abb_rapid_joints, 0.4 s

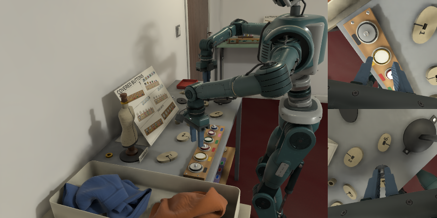R joints 91 35 -100 104 -92 81 -71, 441 -122 160, 0 0 -100, -64 -77 0, 11. L joints 82 88 -102 114 -98 72 -103, 340 423 102, -1 -1 -100, 76 -65 0, 40. Torso joints 480. Base. Camera 66 1317 661, 38 -83 -40, -92 -38 -8
T_ROB_R: MoveAbsJ [91.0,35.1,-99.7,103.9,-91.7,81.0,-71.2], vmax, fine, tool0;
T_ROB_R: g_MoveTo 10.7;
T_ROB_L: MoveAbsJ [82.2,87.8,-102.4,113.9,-98.3,71.9,-103.3], vmax, fine, tool0;
T_ROB_L: g_MoveTo 39.7;
Set_torso [479.9];
Set_base [0.0,0.0,0.0];

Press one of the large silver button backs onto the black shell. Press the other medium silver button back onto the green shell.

T_ROB_R: MoveAbsJ [92.0,23.8,-97.2,104.9,-90.1,83.5,-60.7], vmax, fine, tool0;
T_ROB_R: g_MoveTo 0.3;
T_ROB_L: MoveAbsJ [82.3,87.3,-102.1,114.3,-98.3,72.3,-102.5], vmax, fine, tool0;
